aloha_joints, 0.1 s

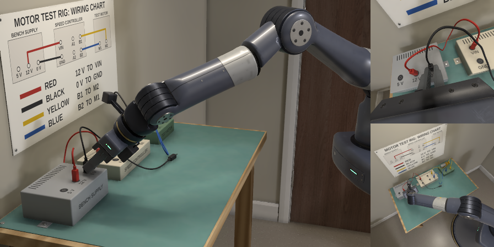R joints -19 71 36 -44 46 68, 817 137 81, 64 -31 -70, -43 -90 0, 11. Torso joints 462. Base. Camera 730 1176 524, -11 -94 -32, -99 12 -1
[-0.325, 1.232, 0.635, -0.768, 0.805, 1.185, 0.10, 0.462, 0.000, 0.000, 0.000]

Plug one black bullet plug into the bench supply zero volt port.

[-0.326, 1.226, 0.640, -0.763, 0.808, 1.182, 0.00, 0.462, 0.000, 0.000, 0.000]
